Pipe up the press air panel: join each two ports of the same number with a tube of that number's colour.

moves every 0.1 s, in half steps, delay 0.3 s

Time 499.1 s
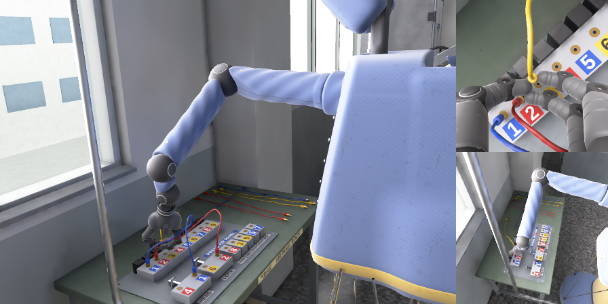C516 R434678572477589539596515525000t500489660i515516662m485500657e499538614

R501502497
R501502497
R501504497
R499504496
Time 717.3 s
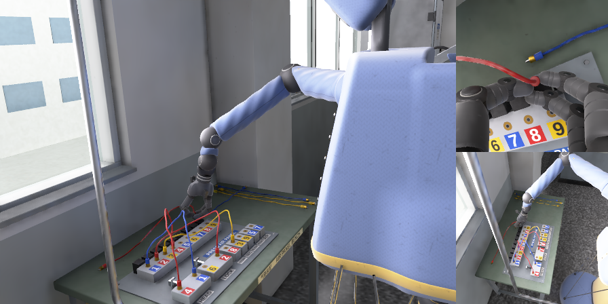C516 R456681639470595510583520552000t500491659i515519662m485501658e569543666

R499482484504512499500
R499486469510524497500
R498488459511534496500i500486492m500496497
R497488457511536495500t500510494i500485491m500494496e423494469
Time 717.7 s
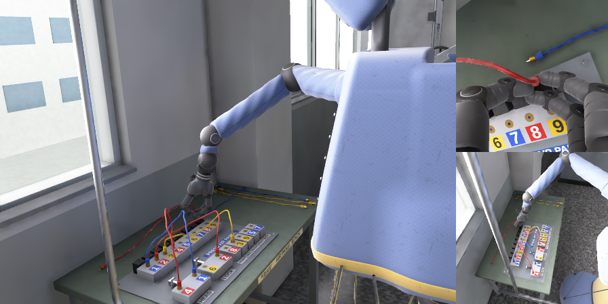C516 R456678639471595511584520551000t500491659i515519662m485501658e568542666

R499488463509532495500t500512493i500483490m500493495e423492467
R499490471507524496500t500514492i500482489m500492495e439498473
R501494483505514496500t500517488i500481488m500491493
R502496493t500516489m500491494
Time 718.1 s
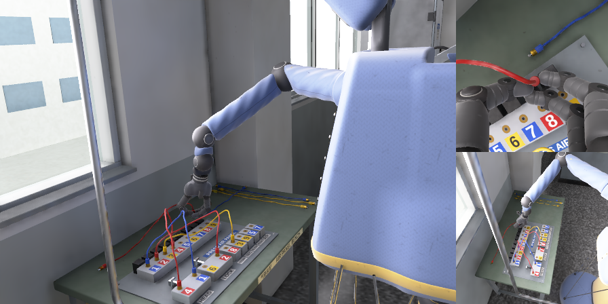C516 R455676631477594524594515530000t500491659i515518662m485500658e554539660

Rt500512491i500483490m500494496
Rt500509494i500486492m500497498
Rt500508495i500487492
hold
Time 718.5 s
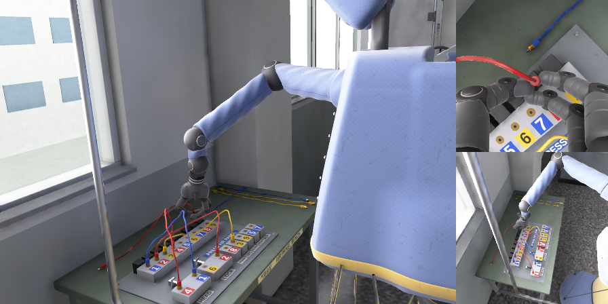C516 R455675629481594529597513522000t500491659i515518662m485500658e550539658

R499498496
hold
R501498496
hold
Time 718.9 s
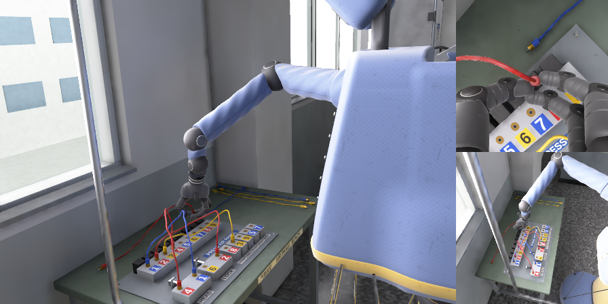C516 R455675629481594529597513522000t500491659i515518661m485500658e549539657

hold
hold
R514502485506500505500
R527508471509498508500
R533512465511498509500
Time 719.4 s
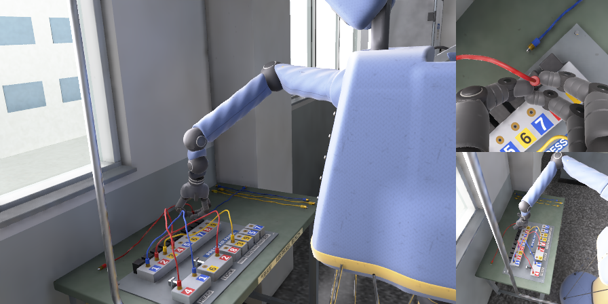C516 R455676628481594529597513522000t500491659i515518661m485500658e549539657

R534514467511500509500
R523518478
R510518491503500501500
R501510497i500489495
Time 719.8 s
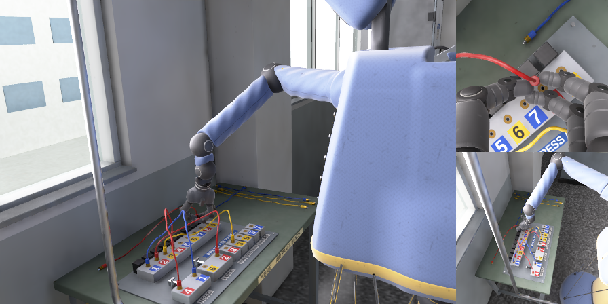C516 R461678622475590536595517524000t500491659i515518661m485500658e549542657

hold
hold
R501496496
Rt500509494
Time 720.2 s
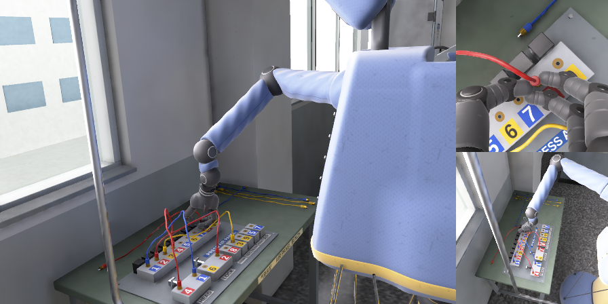C516 R462681622474589536595518524000t500491659i515518662m485500658e548544657

R501498497
R501500497
R501500497
R501500497
R501502496
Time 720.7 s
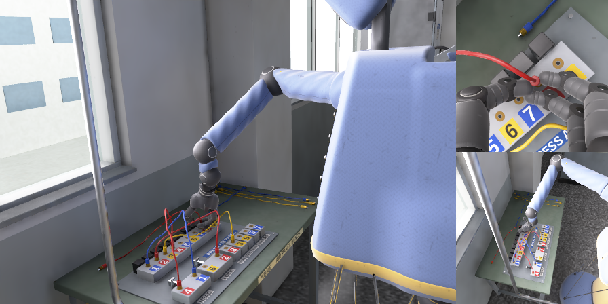C516 R462682621474590536595518524000t500491659i515518662m485501658e548544657

R499502496
R501502497t500511493i500487494m500495497
R504504499t500513492i500485493m500493496
R503504497t500515490i500483492m500492495e498502501
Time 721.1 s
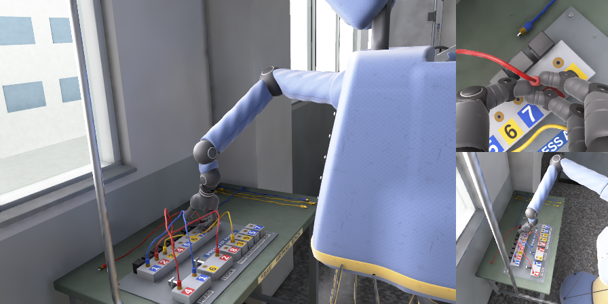C516 R462682621474589537595518524000t500491659i515519662m485501658e547545657

R501504496t500516489i500482491m500490494
Rt500518487i500481490m500489493
R503504495t500518486i500480489m500489492
hold
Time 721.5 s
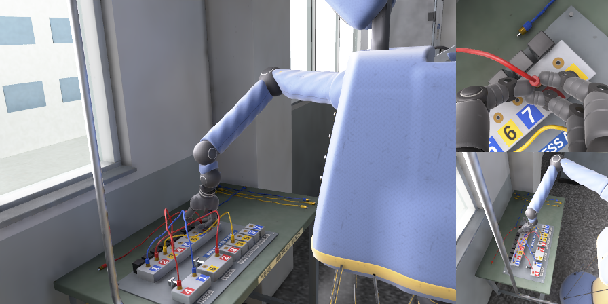C516 R462683622474589537595518524000t500492658i515518661m485500658e547544657

hold
R503500497
R503498497
R501496497
R499494498
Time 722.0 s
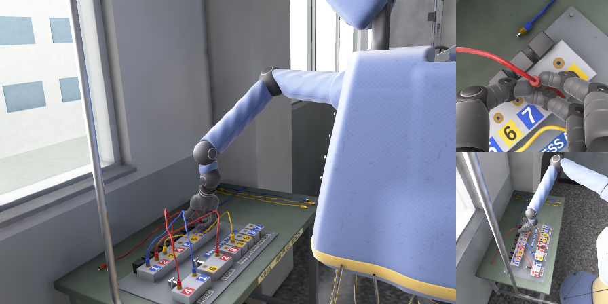C516 R462683622474589537595518524000t500492658i515518661m485499657e547544657

hold
R502496499t500515489i500483491m500492494
R502496499t500512492i500486493m500494496
Rt500509494i500488495m500497498
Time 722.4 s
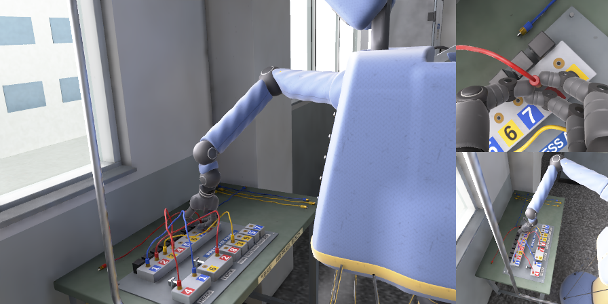C516 R462682622474589536595518524000t500492658i515518661m485499657e547544657

Rt500508495i500489495
Rm500497498
hold
R501494496t500510494m500496498
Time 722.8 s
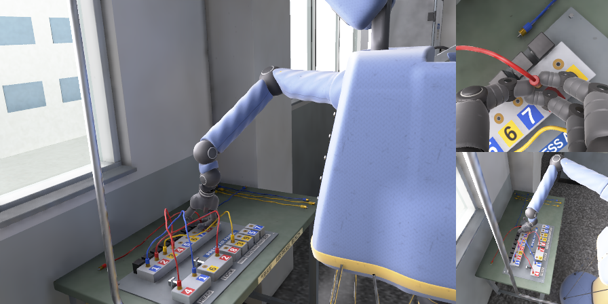C516 R462682622474589536595518524000t500492658i515518661m485500658e548544657

R499492498i500488495
R499494498505500503500
R499496498506500505500i500488494
R499496498506500505500
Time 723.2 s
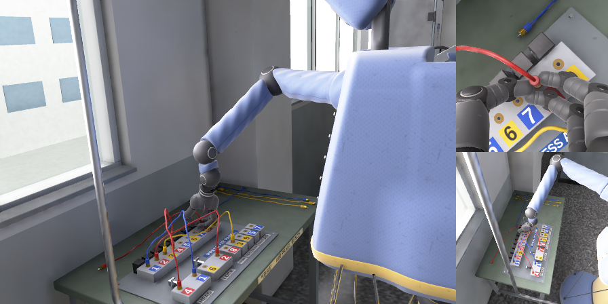C516 R462682622474589536595518524000t500492658i515518661m485500658e548544657

R500496500506500505500
hold
hold
R501496497
